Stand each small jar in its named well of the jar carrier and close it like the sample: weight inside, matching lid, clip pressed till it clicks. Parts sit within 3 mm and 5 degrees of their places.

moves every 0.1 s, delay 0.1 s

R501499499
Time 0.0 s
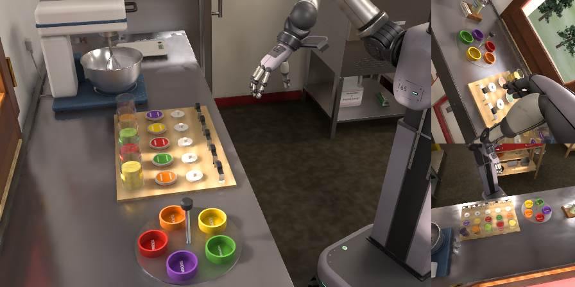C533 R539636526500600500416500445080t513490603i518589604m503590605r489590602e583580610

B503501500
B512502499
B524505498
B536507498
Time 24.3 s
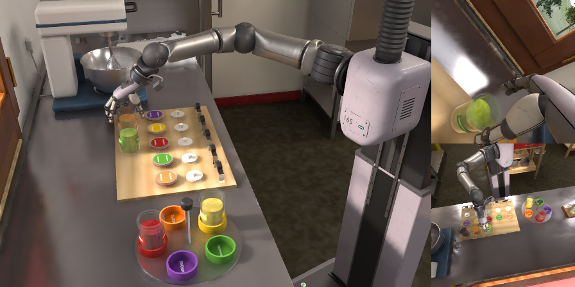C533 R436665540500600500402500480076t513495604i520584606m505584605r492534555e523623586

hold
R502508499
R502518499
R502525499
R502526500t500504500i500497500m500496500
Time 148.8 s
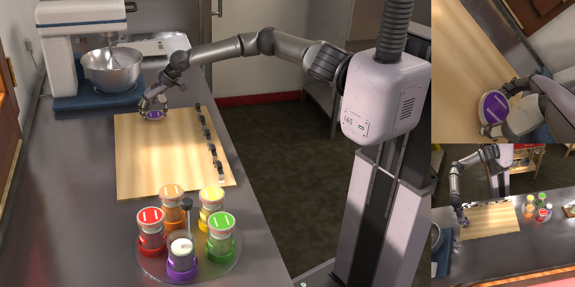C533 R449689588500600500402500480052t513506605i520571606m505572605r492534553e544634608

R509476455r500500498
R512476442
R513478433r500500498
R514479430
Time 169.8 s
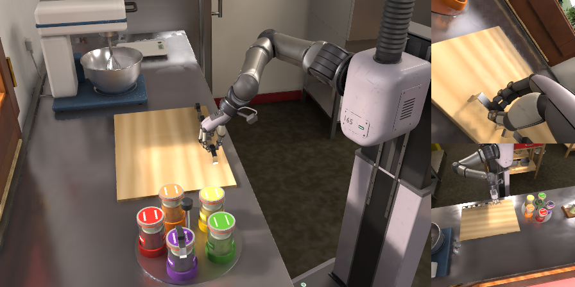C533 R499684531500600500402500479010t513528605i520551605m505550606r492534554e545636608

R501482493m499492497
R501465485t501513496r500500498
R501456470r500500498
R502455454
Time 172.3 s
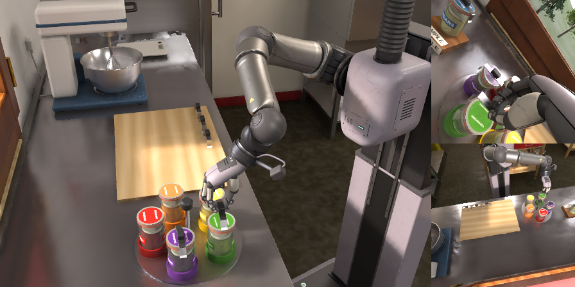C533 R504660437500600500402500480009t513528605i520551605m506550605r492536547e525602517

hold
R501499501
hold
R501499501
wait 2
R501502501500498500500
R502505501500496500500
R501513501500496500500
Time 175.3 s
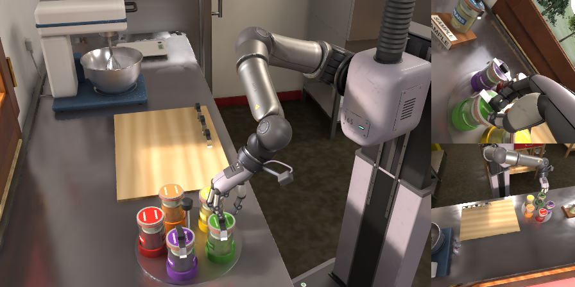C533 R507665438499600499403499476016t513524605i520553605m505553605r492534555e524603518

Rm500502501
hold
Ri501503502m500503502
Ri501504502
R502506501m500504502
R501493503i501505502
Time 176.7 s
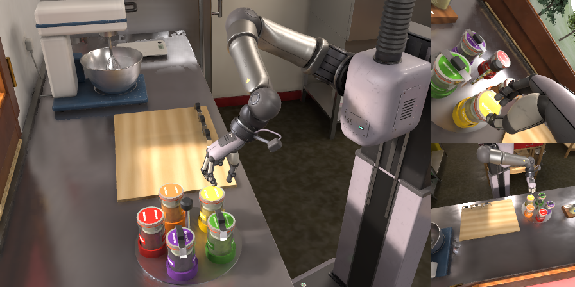C533 R504662465499600500403499476022t513522605i520557606m506557606r492534555e518598544

R494509570e506515571
R494509570501501500500
R495510569500501500500
R495510569
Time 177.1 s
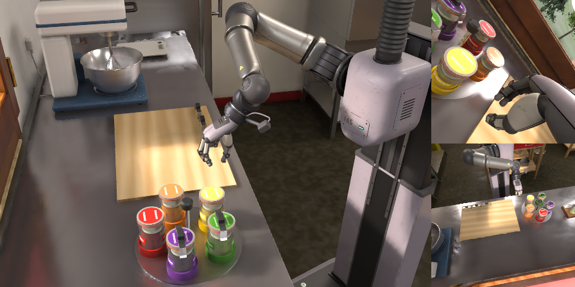C533 R501665489500600500403500477022t513522605i520557606m506557606r492534555e520602568

R495510569501501500500
R495510569501501500500
R495510569
R495511568
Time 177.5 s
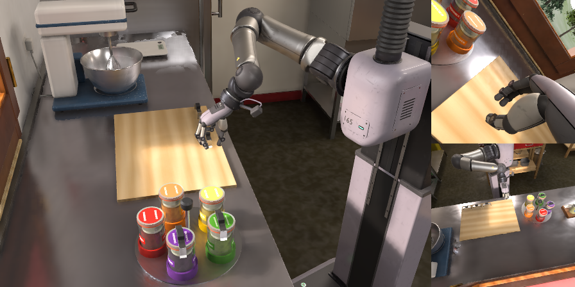C533 R499668512500600500402500478022t513522605i520557606m506557606r492534555e529615593

R495511568500501499500e563576542
R495511569e567568530
R495511566501502500500e564556519
R495509560
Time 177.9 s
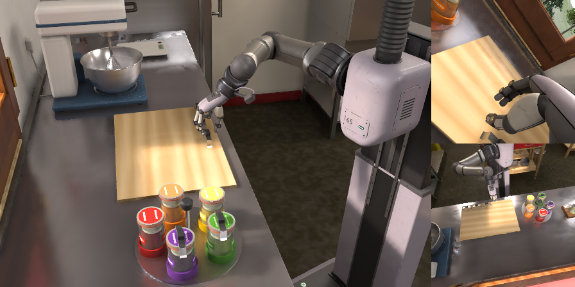C533 R496671535500600499402500478022t513522605i520557606m506557606r492534555e549640609

R496507545
R498504526
hold
hold
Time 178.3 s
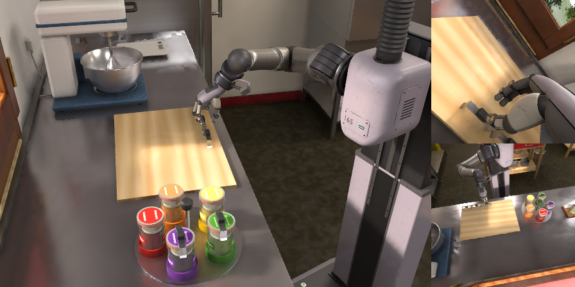C533 R495674552500600499402500480022t513522605i520557606m506557606r492534555e564651612

hold
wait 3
R500500497
hold
hold
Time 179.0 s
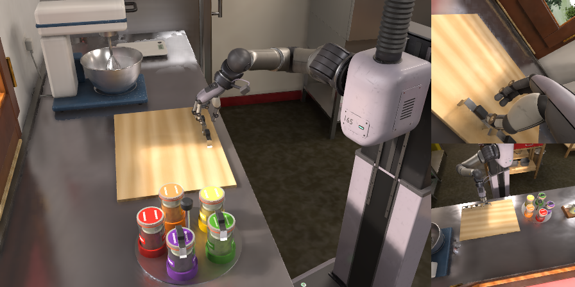C533 R495674552500600500402500480022t513522605i520557606m506557606r492534555e565651612

hold
hold
R499509499
R499518499
R499524499
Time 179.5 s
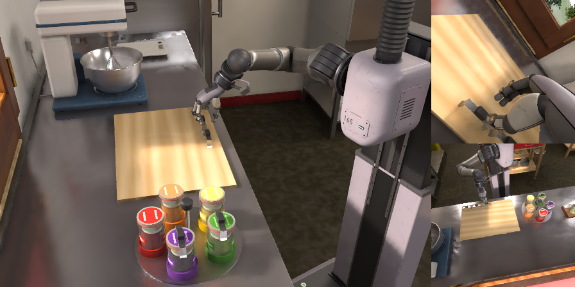C533 R494675552500600500402500480022t513522605i520557606m506557606r492534555e565651612

R500525499
R500520499
R500514499
R500507499
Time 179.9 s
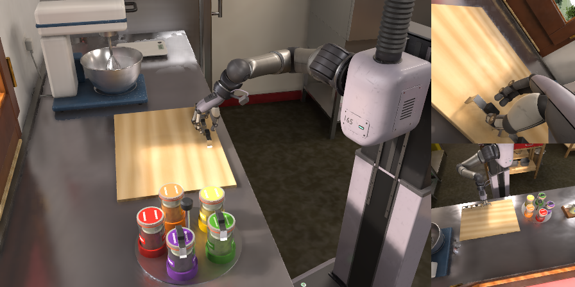C533 R494683552500600500402500480022t513522605i520557606m506557606r492534555e567652613

R500503499
hold
Rt500505500i500494500m500495500
Ri500493500m500494500
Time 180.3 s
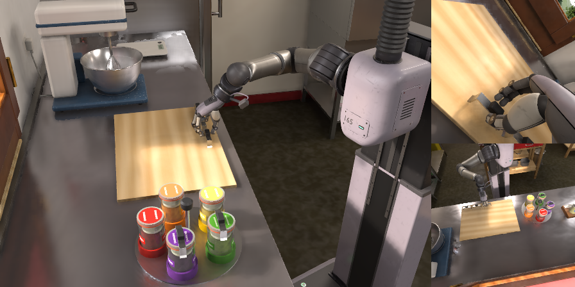C533 R494685552500600500402500480022t513522605i520557606m506557606r492534555e567652613

Rt500506500i500493500m500494500
Rt500506499i500494499m500494499
Rt500502499i500497499m500498499
Rt500507497i500496498m499497498r500500499
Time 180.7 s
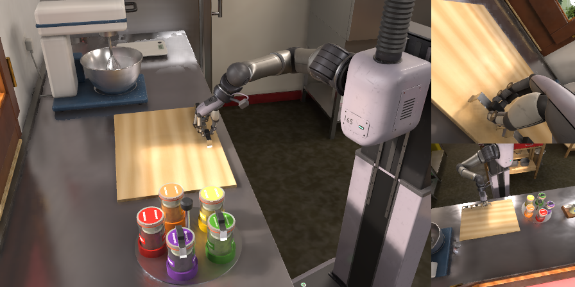C533 R494685552500600500402500480011t513527605i520551606m506551606r492534555e567652613

Rt501512496i499494498m499496498r500500498
Rt501514496i499493498m499495498r500500497
R500497497
R498487489m500494498r500500498
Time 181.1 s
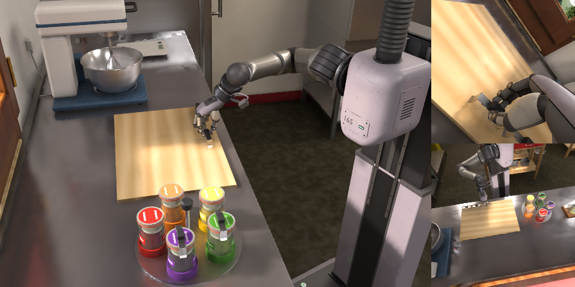C533 R494685552500600500402500480010t513528604i520550606m505550605r492534553e567652613

R494476477r500500498
R489471461r500500498
R486471448
R484474439t502513496r500500498
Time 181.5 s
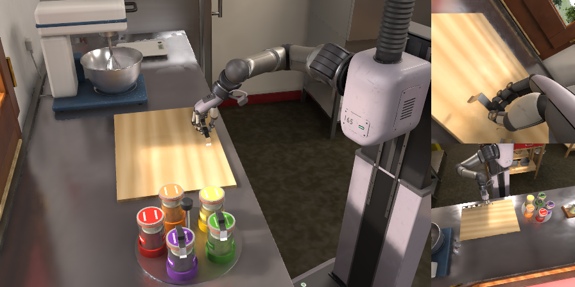C533 R493679546500600500402500480009t513528604i520550606m506550605r492534551e559647612

R483475436
R483477434
R483478434r500501498
R483479433
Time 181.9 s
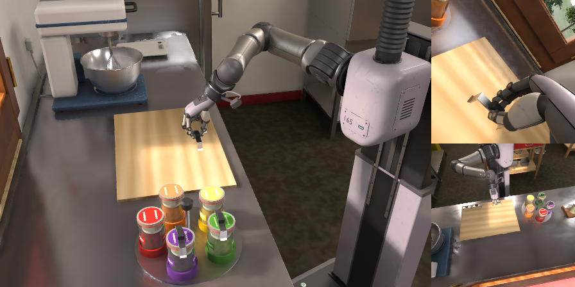C533 R487671526500600500402500480009t513528604i520550606m506550605r492534549e536625602

R483480433
R483481432
R483481432i498493497r499501499
R483481432
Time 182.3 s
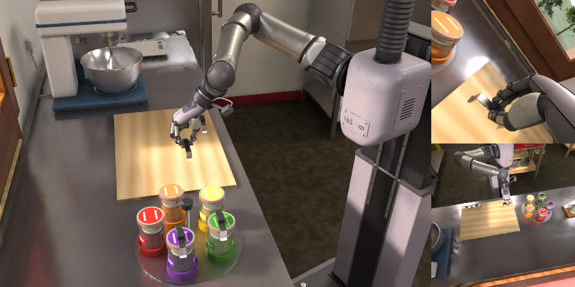C533 R481664504500600501402500480009t513528604i520550606m506550605r492535547e523606580

R484482432
R484483432e490492434
R484484432e493499434
R484487432
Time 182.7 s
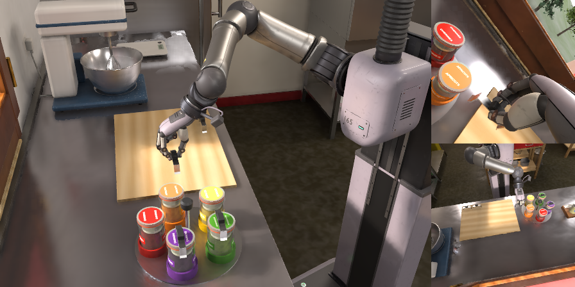C533 R475658481500600501402500480009t513528604i519550605m506550605r491536546e519599557

R483489432
R483493432
R483498434
R487509444
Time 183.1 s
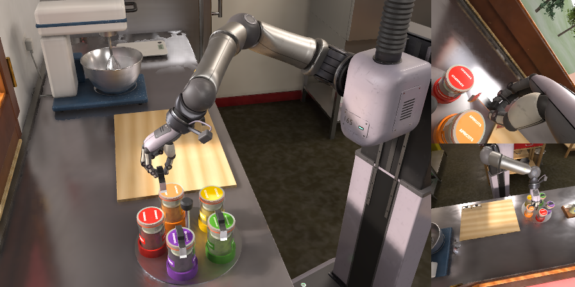C533 R469655458501600501402501480009t513528604i519550605m506550605r491536546e519601534

R490518458
R494516476
R497509490
hold
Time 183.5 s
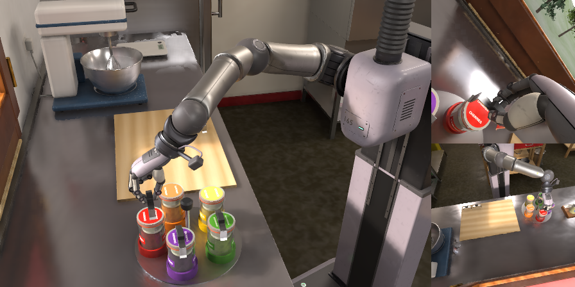C533 R465659442501600500402501480009t513528604i519550605m506550605r491536546e523609515

hold
hold
hold
R501499500
hold
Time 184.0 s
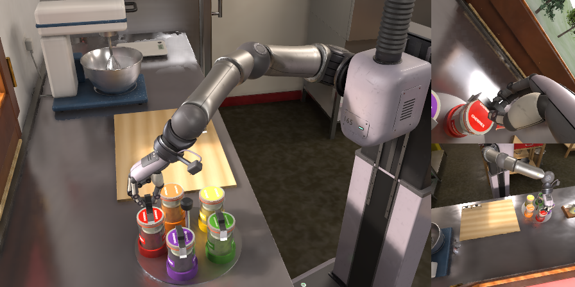C533 R465660441500600500402500480009t513528604i519550605m506550605r491536546e523610514

R502498501
hold
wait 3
R501501500
R502505500
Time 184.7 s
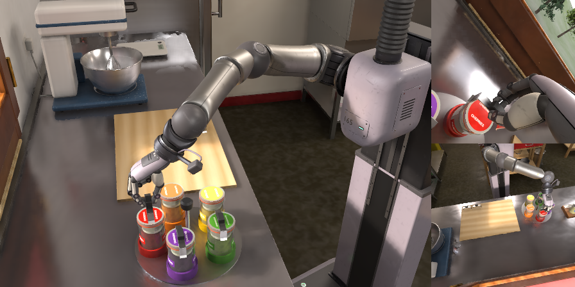C533 R465660441500600500402500480009t513528604i519550605m506550605r491536546e523610514

R502512500
R502518500
R501519500e496512501
R501516500t502510497i499495498m500496498e497510501
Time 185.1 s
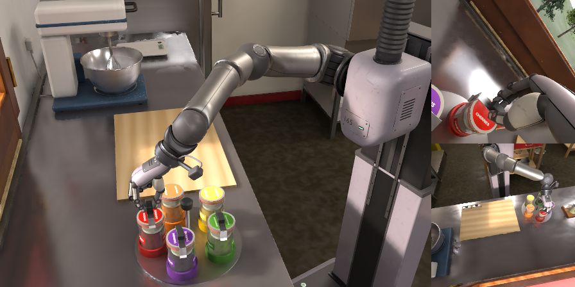C533 R465664441500600500402500480009t513528604i519550605m506550605r491536546e523611514

R501510501t501503499i500498499m500499499
Rt500499500i500501500m500501500
Rt499498500i500502500m500502500
Rt500497500i500503500m500503500
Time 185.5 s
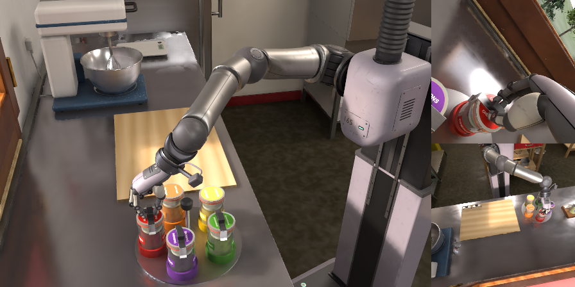C533 R465668442500600500402500480012t513526605i520551605m506551605r491536546e522614514

Rt500498500
Rt500499500i500502500m500502500r500499501
Rr500499504
R502497499
